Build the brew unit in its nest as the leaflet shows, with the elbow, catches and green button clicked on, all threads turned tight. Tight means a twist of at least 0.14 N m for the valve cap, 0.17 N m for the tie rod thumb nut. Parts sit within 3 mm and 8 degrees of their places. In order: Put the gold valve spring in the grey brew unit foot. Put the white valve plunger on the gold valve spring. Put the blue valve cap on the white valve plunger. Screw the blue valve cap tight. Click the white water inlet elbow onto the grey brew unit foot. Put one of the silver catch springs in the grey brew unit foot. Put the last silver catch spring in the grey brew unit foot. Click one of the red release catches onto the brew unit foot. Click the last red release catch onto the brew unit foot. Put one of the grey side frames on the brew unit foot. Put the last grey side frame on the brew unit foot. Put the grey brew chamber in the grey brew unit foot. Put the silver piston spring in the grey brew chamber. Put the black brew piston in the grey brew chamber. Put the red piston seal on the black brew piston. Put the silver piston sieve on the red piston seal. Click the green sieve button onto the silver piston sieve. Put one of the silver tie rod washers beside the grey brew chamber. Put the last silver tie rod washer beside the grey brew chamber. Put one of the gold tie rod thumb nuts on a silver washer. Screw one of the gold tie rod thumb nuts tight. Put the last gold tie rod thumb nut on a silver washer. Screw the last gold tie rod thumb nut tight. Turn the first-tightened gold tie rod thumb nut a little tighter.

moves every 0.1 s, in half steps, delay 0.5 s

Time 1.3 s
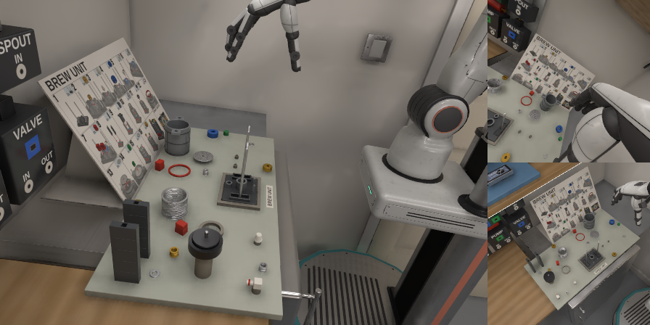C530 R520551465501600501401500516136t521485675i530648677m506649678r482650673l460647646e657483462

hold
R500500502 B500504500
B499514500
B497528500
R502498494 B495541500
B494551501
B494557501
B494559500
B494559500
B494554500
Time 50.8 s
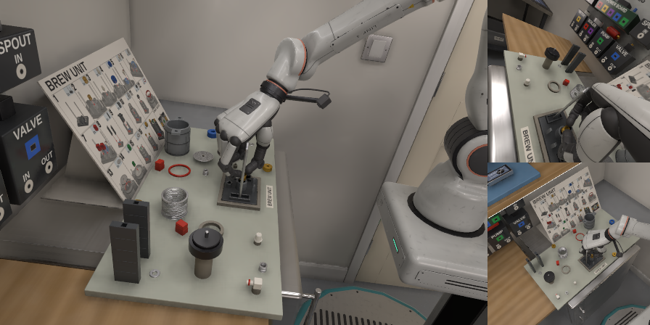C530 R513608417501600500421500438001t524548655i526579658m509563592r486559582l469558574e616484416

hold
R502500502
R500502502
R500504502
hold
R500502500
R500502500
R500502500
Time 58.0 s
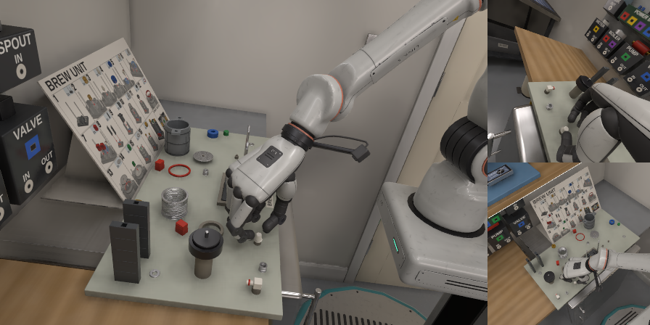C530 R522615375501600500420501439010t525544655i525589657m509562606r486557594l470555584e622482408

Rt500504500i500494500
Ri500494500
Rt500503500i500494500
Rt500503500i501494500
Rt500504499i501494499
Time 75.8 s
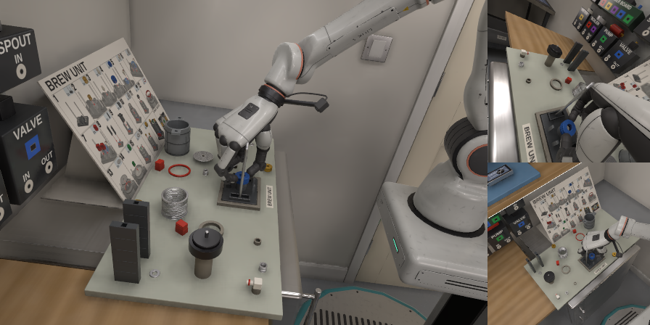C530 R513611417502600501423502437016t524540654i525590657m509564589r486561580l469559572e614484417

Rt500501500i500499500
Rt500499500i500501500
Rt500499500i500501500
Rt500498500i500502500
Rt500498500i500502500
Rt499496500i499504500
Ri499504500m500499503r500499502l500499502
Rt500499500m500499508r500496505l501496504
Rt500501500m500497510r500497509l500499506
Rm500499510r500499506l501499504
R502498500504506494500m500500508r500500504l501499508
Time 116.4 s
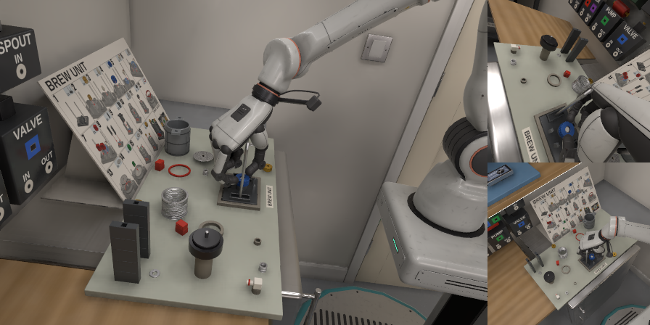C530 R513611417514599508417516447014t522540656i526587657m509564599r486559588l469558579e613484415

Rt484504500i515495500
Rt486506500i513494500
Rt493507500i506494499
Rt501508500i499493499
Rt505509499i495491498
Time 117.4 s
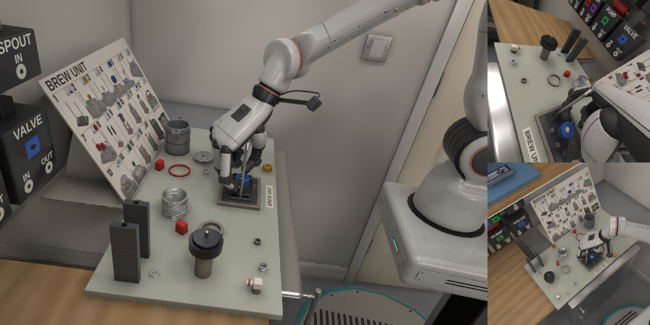C530 R513611417514599508417516447006t507546655i541582656m509564599r486559588l469558579e613484415

Rt511504497i493497497
Rt511504497i493496497
Rt510505497i494496497
Rt508506497i495495497
Rt504500499i496501500
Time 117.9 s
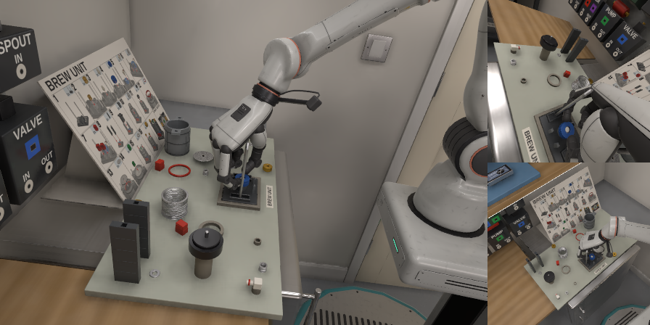C530 R513611417514599508417516447009t511543656i536584657m509564599r486559588l469558579e613484415

Rt502497499i498503500
Rt502496499i500505500
Rt498496500i503504500
Rt491499500i508501500
Rt485503500i513497500
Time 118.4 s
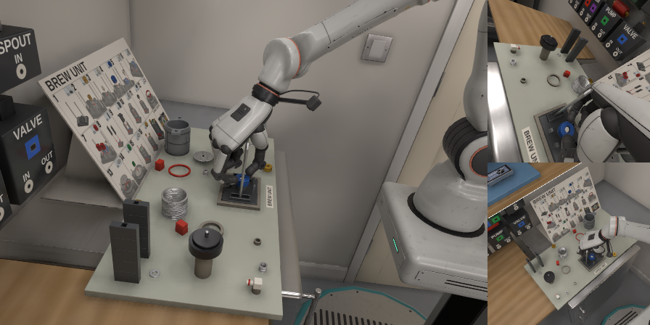C530 R513611417514599508417516447014t522540655i526587657m509564599r486559588l469558579e613484415

Rt484506500i514494500
Rt490507500i509493500
Rt498508500i502493499
Rt505509499i497492498
Rt506508499i495492498
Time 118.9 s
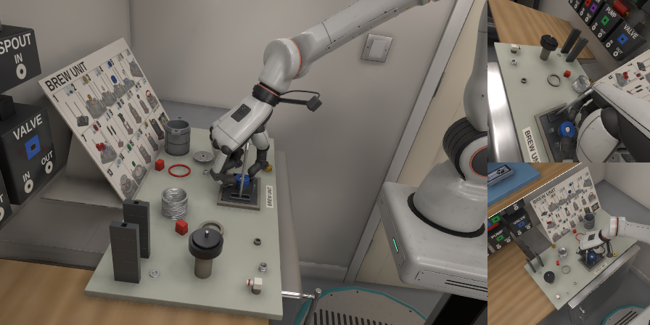C530 R514611417514599508417516447020t518536654i531592657m509564599r486559588l469558579e613484415

Rt506505499
Rt507504499i496496498
Rt508503498i494497497
Rt509503498i493497497
Rt510503497i493497497
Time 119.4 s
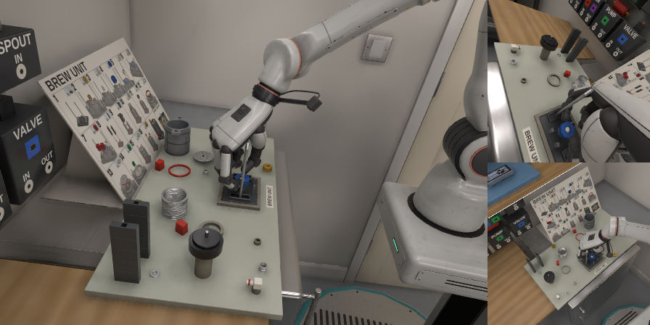C530 R513611417514599508416516447005t507546655i540582656m509564599r486559588l469558579e613484415

Rt510504497i493496497
Rt510505497i493496497
Rt509506497
Rt508506498i497495498
Rt503498500i498502500
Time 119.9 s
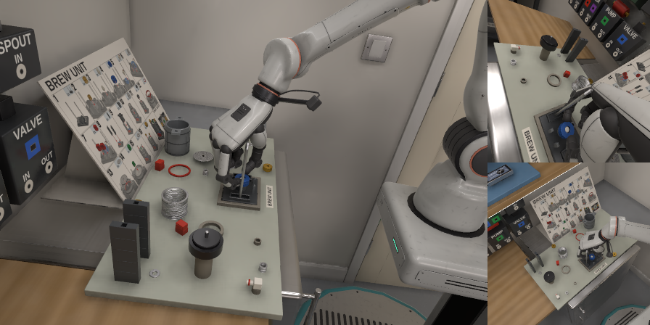C530 R513611417514599508417516447010t512543656i535585657m509564599r486559588l469558579e613484415

Rt502496499i499505500
Rt500496499i501505500
Rt494497500i506503500
Rt488501500i512498500
Rt484505500i514494500
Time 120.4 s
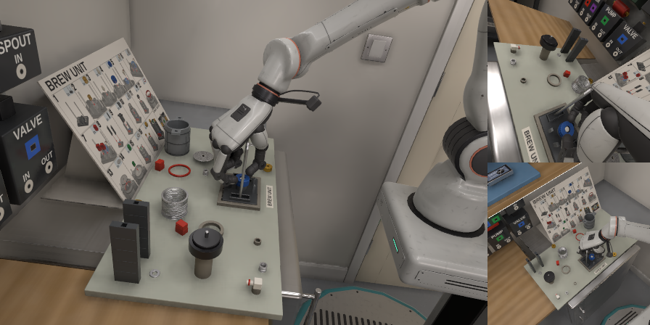C530 R513611417514599508417516447014t523540655i526587657m509564599r486559588l469558579e613484415

Rt488507500i511493500
Rt495507500i505493499
Rt502508499i498493498
Rt505509499i495492498
Rt506506499
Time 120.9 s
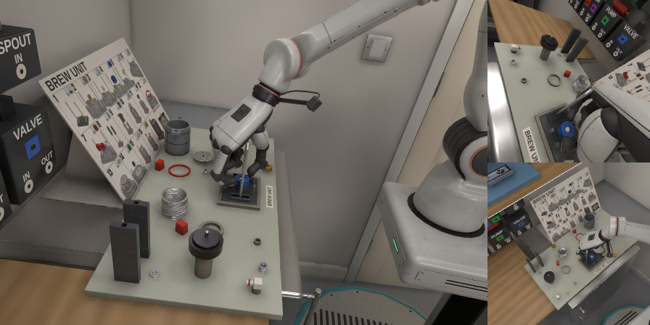C530 R514611417514599508417516447019t515537655i535591657m509564599r486559588l469558579e613484415

Ri496495498
Rt508504498i495496497
Rt509503498i494497497
Rt510503497i493497497
Rt510504497i492496497
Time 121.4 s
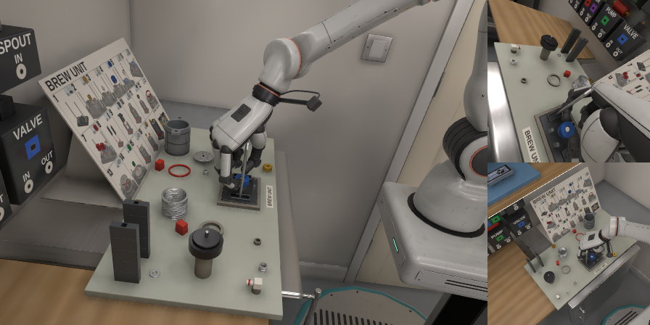C530 R513611417514599508416516447006t507546655i540582656m509564599r486559588l469558579e613484415

Rt510505497i493496498
Rt509506497i494495498
Rt507506497i495495498
Rt503499500i496501500
Rt502496500i499504500
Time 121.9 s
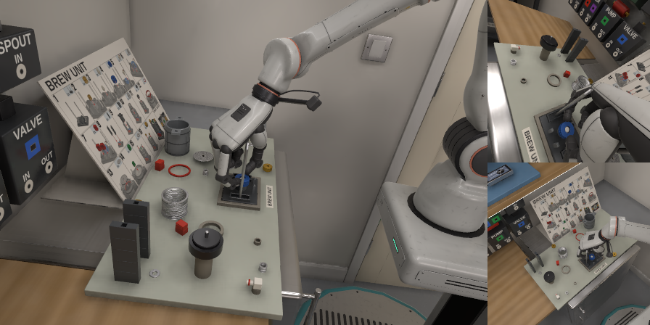C530 R513611417514599508417516447012t515542656i534586657m509564599r486559588l469558579e613484415

Ri500505500
Rt497496500i504504500
Rt490500500i510500500
Rt484504500i514496500
Rt485506500i514493500
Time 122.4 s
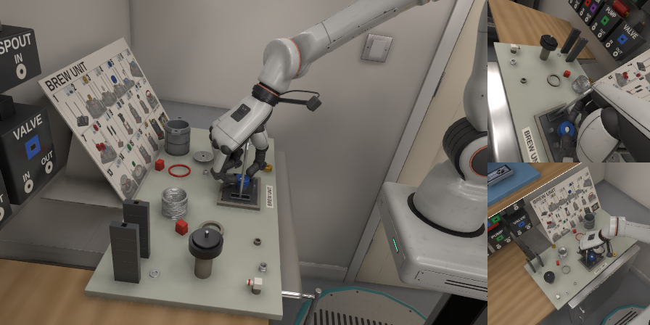C530 R513611417514599508417516447015t523540655i525588657m509564599r486559588l469558579e613484415

Rt491507499i507493499
Rt499507499i500493499
Rt505509499i496492498
Rt506508499i495492498
Rt506505499i496495498
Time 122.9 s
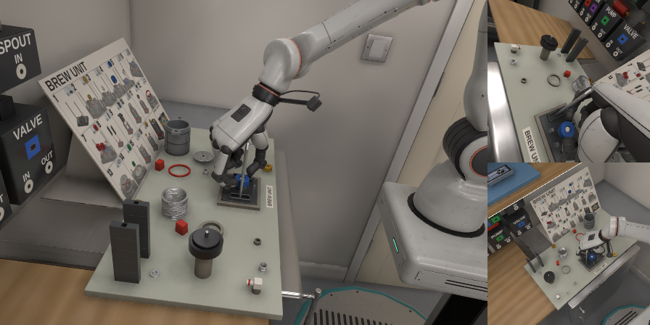C530 R513611417514599508417516447017t511539655i538590657m509564599r486559588l469558579e613484415

Rt507504498i495496497
Rt508503498i494497497
Rt509503498i493497497
Rt511503497i493497497
Rt511504497i493496497
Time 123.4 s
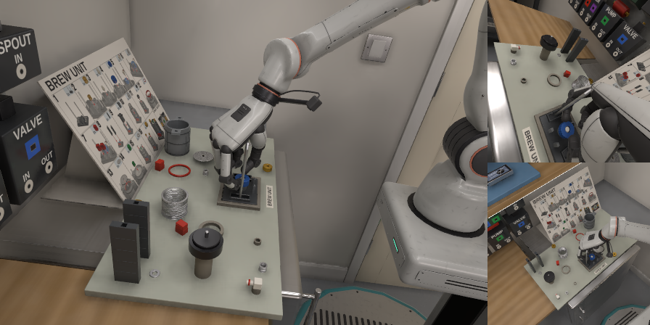C530 R513611417514599508416516447005t508546655i540582657m509564599r486559588l469558579e613484415

Rt510505497i493495497
Rt509506497
Ri497494498
Rt502498500i499503500
Rt501496499i500505500
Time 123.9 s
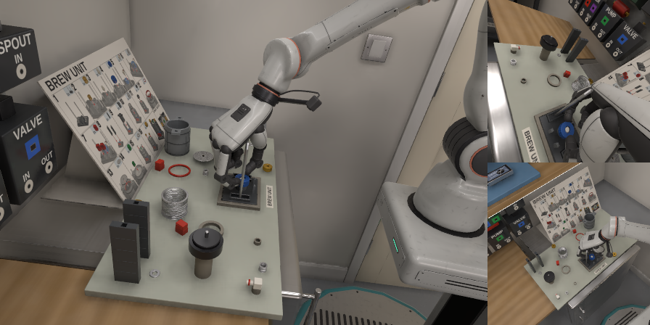C530 R513611417514599508417516447012t516541656i532586657m509564599r486559588l469558579e613484415

Rt499496500i502505500
Rt493497500i507502500
Rt486502500i512498500
Rt484505500i515494500
Rt488507500i510493500
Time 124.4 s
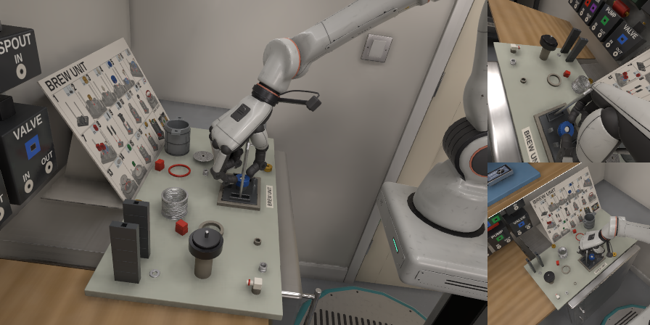C530 R513611417514599508417516447015t524540655i525588657m509564599r486559588l469558579e613484415

Rt496507500i503493499
Rt503508499i497492498
Rt506509499i495492498
Rt506505499
Ri496495498
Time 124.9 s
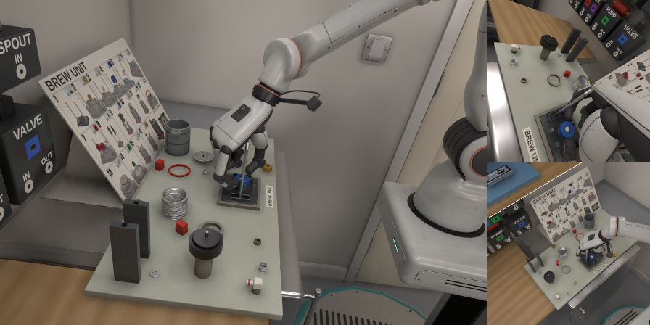C530 R513611417514599508417516447015t509540655i540588657m509564599r486559588l469558579e613484415

Rt506504498i496496497
Rt506504498
Rt507504498i496496498
Ri496496498
Rt506504498i495496498
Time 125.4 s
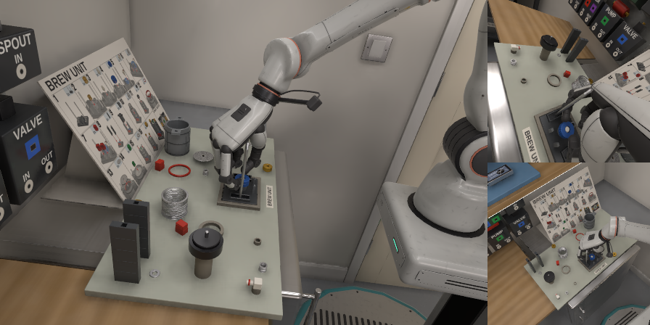C530 R513611417514599508416516447005t508546656i540582657m509564599r486559588l469558579e613484415

Rt506505497
hold
Rt501499499i500501500
Rt498497499i501504500
Rt497496500i502505500
